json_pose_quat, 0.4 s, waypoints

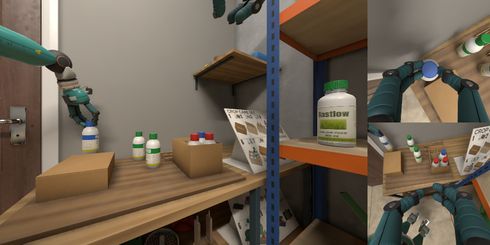R 384 42 373, 47 41 -78, 66 -75 0, 15, tips 0 -16 145, 12 16 147, -12 16 147. L 513 613 197, 49 12 -86, 26 -96 1, 24, tips 0 24 145, 12 -18 146, -12 -18 146. Base. Head 23 0. Camera 183 35 198, 92 39 0, 39 -92 0
{"right": {"position": [0.384, 0.042, 0.373], "rotation": [0.118, -0.883, -0.330, -0.313], "gripper": 0.015, "thumb": [0.000, -0.016, 0.145], "index": [0.012, 0.016, 0.147], "middle": [-0.012, 0.016, 0.147]}, "left": {"position": [0.513, 0.613, 0.197], "rotation": [0.030, -0.957, -0.129, -0.258], "gripper": 0.024, "thumb": [0.000, 0.024, 0.145], "index": [0.012, -0.018, 0.146], "middle": [-0.012, -0.018, 0.146]}, "base": [0.000, 0.000, 0.000], "head": [0.397, 0.001]}

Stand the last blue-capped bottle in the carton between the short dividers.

{"right": {"index": [0.012, 0.015, 0.147], "middle": [-0.012, 0.015, 0.147]}, "left": {"position": [0.539, 0.537, 0.261], "rotation": [0.029, -0.958, -0.130, -0.254], "gripper": 0.009, "thumb": [0.000, 0.012, 0.141], "index": [0.012, -0.009, 0.144], "middle": [-0.012, -0.009, 0.143]}}
